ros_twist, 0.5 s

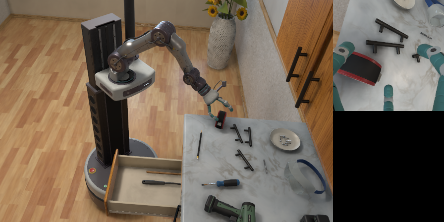R 563 224 457, 72 32 -61, 51 -85 16, 90, tips 0 -56 123, 42 24 123, -43 25 123. Camera 1175 -745 1461, -53 51 -68, 66 75 5

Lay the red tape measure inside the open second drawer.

twist: {linear: {x: -0.019, y: 0.017, z: -0.035}, angular: {x: -0.18, y: 0.66, z: -0.07}}
gripper: {position: 0.090}
thumb: {thumb_x: 0.000, thumb_y: 0.006, thumb_z: 0.001}
index: {index_x: 0.018, index_y: 0.011, index_z: 0.000}
middle: {middle_x: -0.015, middle_y: 0.008, middle_z: 0.000}
